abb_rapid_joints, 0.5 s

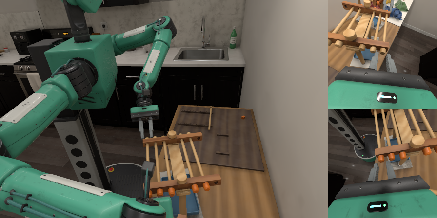R joints 101 100 -107 83 130 -100 70, 357 -633 1032, -5 70 -72, 100 8 0, 23. L joints 108 -16 -115 106 19 -25 -83, 335 -349 1033, 7 -83 -55, -100 -7 -1, 23. Torso joints 680. Base. Camera 427 -956 1504, -3 86 -51, 100 -2 -8
T_ROB_R: MoveAbsJ [101.1,100.4,-106.8,82.9,130.0,-100.0,69.8], vmax, fine, tool0;
T_ROB_R: g_MoveTo 23.0;
T_ROB_L: MoveAbsJ [107.5,-16.4,-115.0,105.6,19.1,-25.0,-83.0], vmax, fine, tool0;
T_ROB_L: g_MoveTo 23.0;
Set_torso [679.9];
Set_base [0.0,0.0,0.0];

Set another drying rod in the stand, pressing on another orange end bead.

T_ROB_R: MoveAbsJ [100.6,101.1,-106.4,85.9,130.3,-98.6,71.5], vmax, fine, tool0;
T_ROB_L: MoveAbsJ [107.7,-18.1,-115.0,103.4,19.7,-24.2,-82.8], vmax, fine, tool0;
Set_base [-0.2,0.0,0.0];
